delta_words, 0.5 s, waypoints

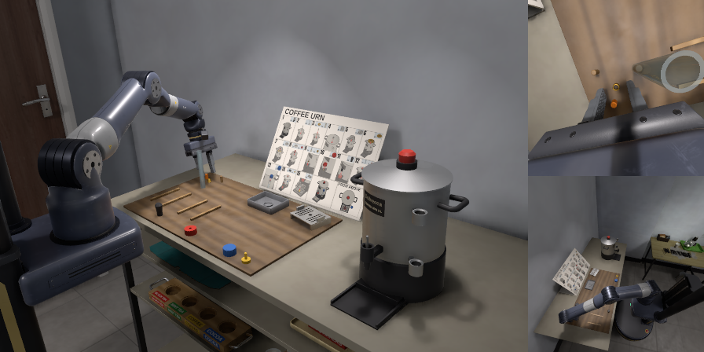R -244 630 1619, 18 96 -19, -71 0 -70, 39. Base. Camera 1460, -2 38 93, 100 6 0

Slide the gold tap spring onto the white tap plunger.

R right 2 down 25 tipaway 0
